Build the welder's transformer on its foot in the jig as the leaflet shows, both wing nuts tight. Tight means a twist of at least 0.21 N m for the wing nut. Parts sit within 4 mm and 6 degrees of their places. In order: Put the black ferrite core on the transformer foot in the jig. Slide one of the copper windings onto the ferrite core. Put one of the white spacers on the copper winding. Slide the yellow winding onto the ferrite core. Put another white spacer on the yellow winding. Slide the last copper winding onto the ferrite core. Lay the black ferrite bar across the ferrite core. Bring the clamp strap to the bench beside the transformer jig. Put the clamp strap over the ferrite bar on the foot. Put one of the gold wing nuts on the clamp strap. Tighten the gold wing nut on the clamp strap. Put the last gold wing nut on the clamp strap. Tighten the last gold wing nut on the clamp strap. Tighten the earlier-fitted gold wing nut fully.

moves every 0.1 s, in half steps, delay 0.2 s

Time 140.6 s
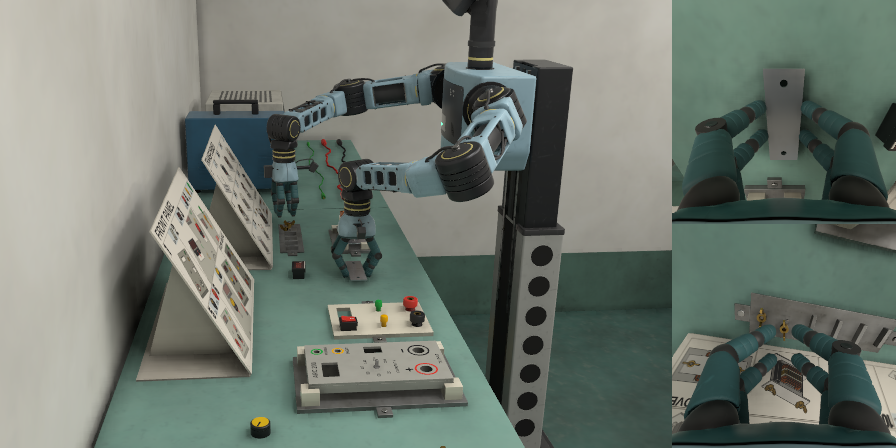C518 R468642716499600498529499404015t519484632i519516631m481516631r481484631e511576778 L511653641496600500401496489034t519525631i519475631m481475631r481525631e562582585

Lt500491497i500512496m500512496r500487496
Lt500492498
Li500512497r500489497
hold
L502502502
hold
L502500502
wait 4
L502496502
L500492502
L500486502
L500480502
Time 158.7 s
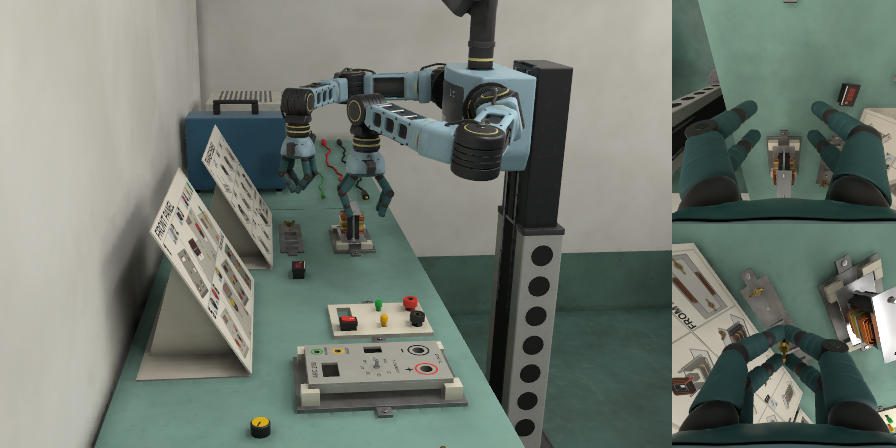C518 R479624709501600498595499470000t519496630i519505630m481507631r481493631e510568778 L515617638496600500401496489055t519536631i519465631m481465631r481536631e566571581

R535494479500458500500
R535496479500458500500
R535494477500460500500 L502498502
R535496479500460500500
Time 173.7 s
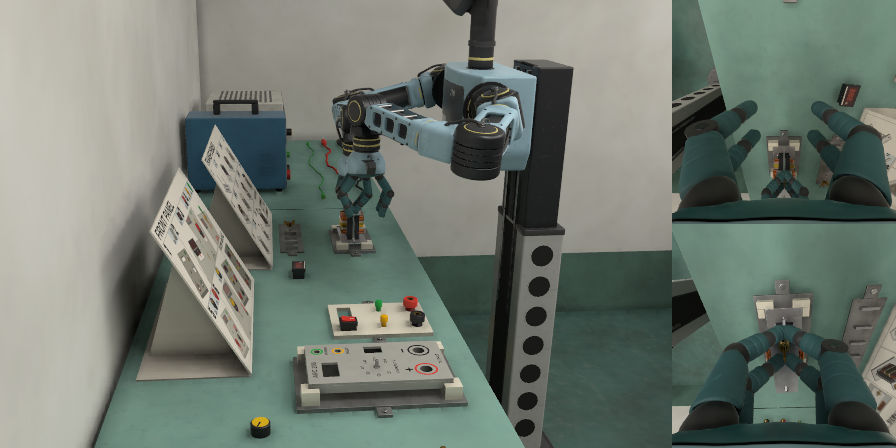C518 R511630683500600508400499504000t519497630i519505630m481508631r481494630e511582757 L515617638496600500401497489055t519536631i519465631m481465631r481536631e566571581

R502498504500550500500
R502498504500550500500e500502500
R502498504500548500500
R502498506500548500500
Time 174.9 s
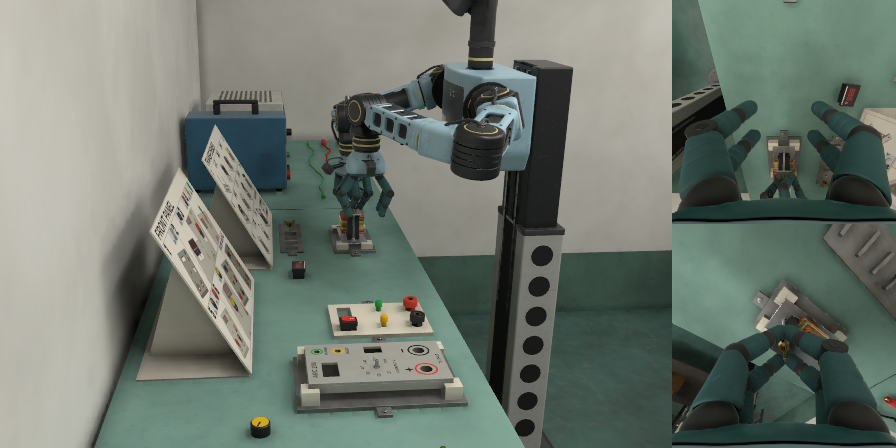C518 R510630684505600506437499577000t519497630i519505630m481508631r481494630e512586758 L515617638496600500401497489055t519536631i519465631m481465631r481536631e566571581

R504498504498546500500
R504498504500532500500e500500504
hold
hold
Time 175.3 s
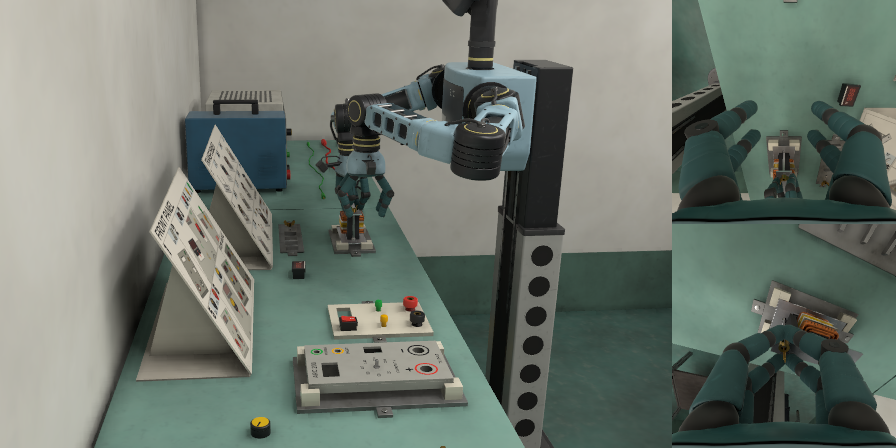C518 R509630684507600504460499591000t519497630i519505630m481508631r481494630e513587759 L515617638496600500401497489055t519536631i519465631m481465631r481536631e566571581

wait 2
Rt500507496i500488493m500487493r500511494
Rt500498499i500498498m500496497r500502498
Rt500488501i500510501m500507500r500491501
Rt500485501i500515501m500511501r500488501
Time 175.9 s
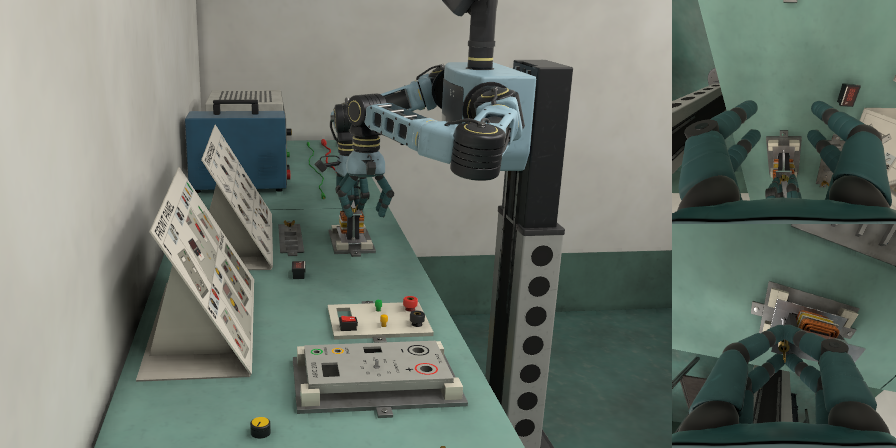C518 R509630685507600504462499592000t519496630i519505630m481508630r481493630e512587759 L515617638496600500401497489055t519536631i519465631m481465631r481536631e566571581

Rt500487501i500513501m500512501r500488501
Rt500494500m500507500r500493500
Rm500502500r500497500
hold
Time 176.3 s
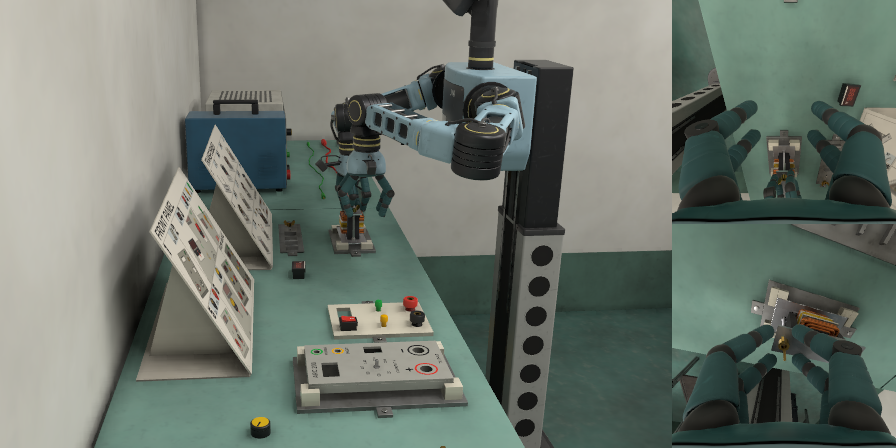C518 R510629685507600504462499592021t519481631i519518631m481519631r481481631e512587759 L516617638496600500401496489055t519536631i519465631m481465631r481536631e566571581

R502500502498500504500
R504498504496500510500
R506498504494486512500
R506498504496460508500
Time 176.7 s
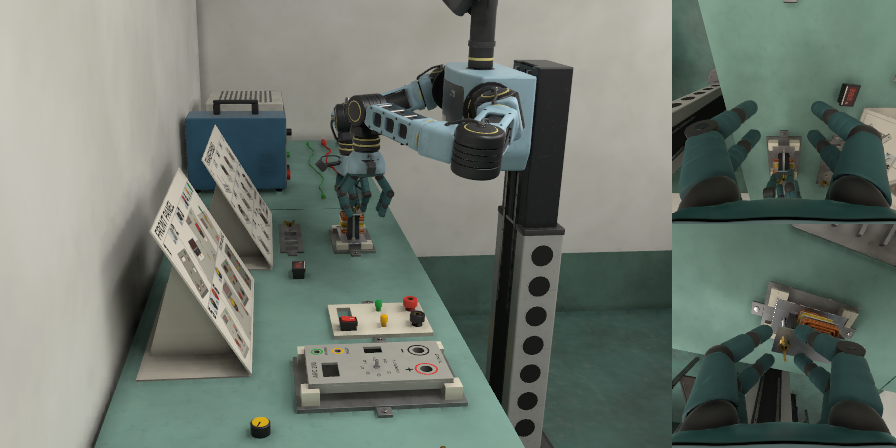C518 R510629685504600503461499592022t519481631i519519631m481519631r481481631e512587759 L515617638496600500401496489055t519536631i519465631m481465631r481536631e566571581

R504498502498428504500
R502498502500398502500
R502498502500378500500
R502500502500368500500e494476504
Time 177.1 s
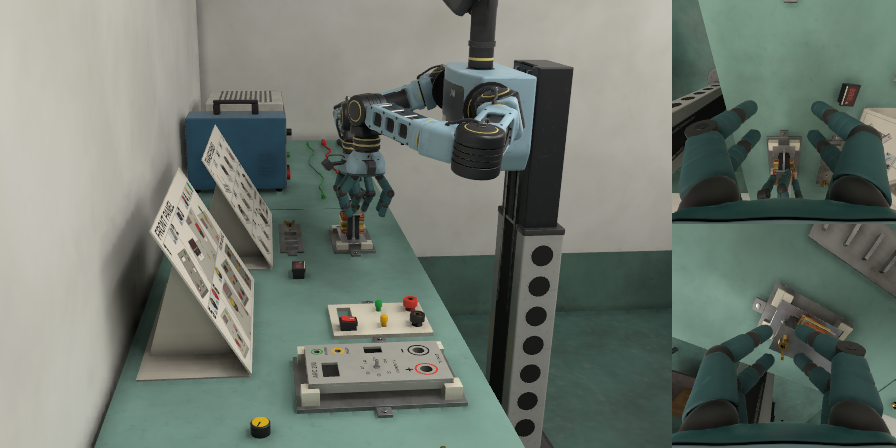C518 R510629684500600502432499573022t519481631i519519631m481519631r481481631e512585760 L515617638496600500401496489055t519536631i519465631m481465631r481536631e566571581

R502500502500364500500
R502498502500364500500
R502498502500364500500
R502498502500364500500
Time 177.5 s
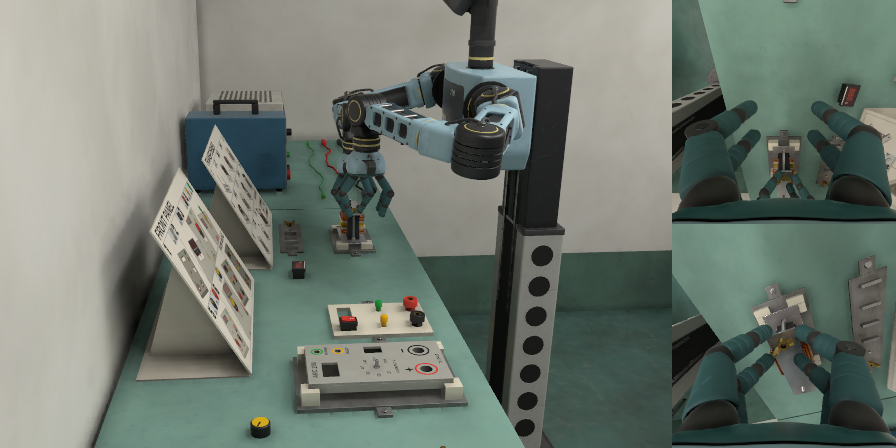C518 R511629683498600502400498503022t519481631i519519631m481519631r481481631e511582761 L515617638496600500401497489055t519536631i519465631m481465631r481536631e566571581

R502500502500366500500
R502500502500366500500e496480502
R502498502500364500500
R502498502500364500500
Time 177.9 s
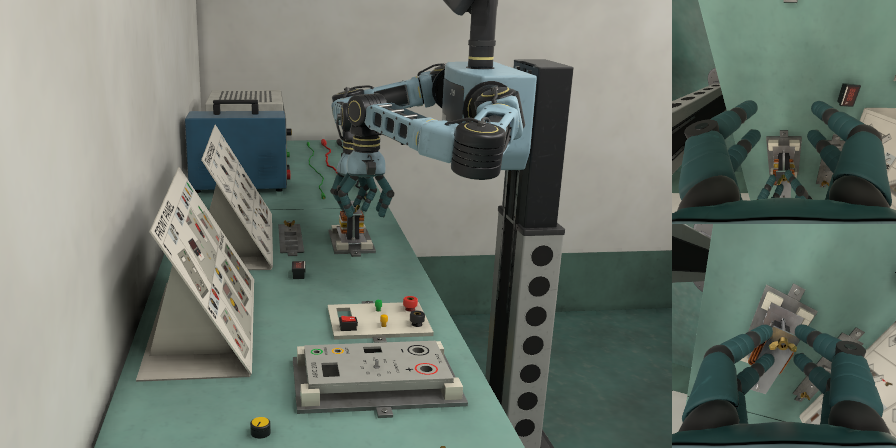C518 R512629683498600500429498430022t519481631i519519631m481519631r481481631e510579761 L515617638496600500401496489055t519536631i519465631m481465631r481536631e566570581

R502498502500364500500
R500498502500364500500
R500500504500380500500
R502500504500404500500
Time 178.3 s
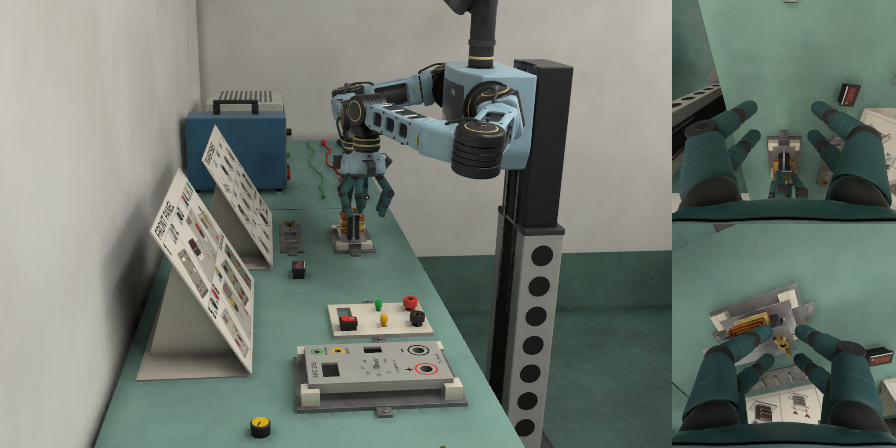C518 R513629684498600498511498401022t519481631i519519631m481519631r481481631e510577761 L515617638496600500401497489055t519536631i519465631m481465631r481536631e566570581

R502500502500438500500
R502498502500468502500
hold
R502498502500496500500
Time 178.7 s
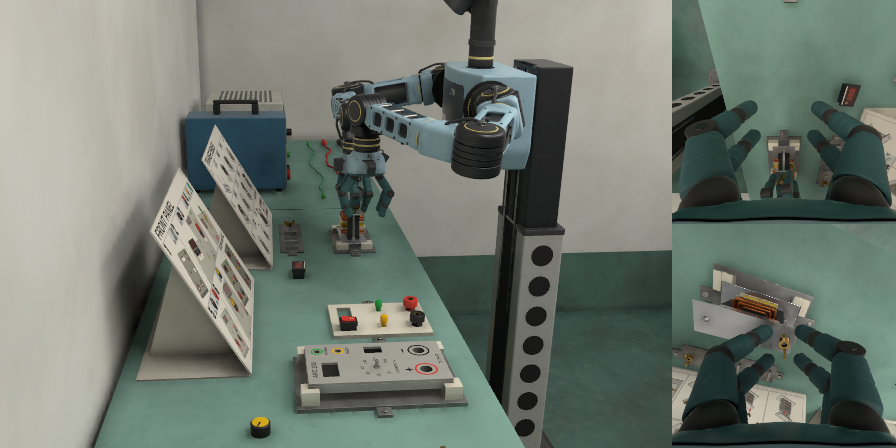C518 R513629685499600498545498411022t519481631i519519631m481519631r481481631e510576761 L515617638496600500401496489055t519536631i519465631m481465631r481536631e566570581

hold
R502498502500500500500
Rt500505500i500495500m500495500r500504500
R504500502500502500500
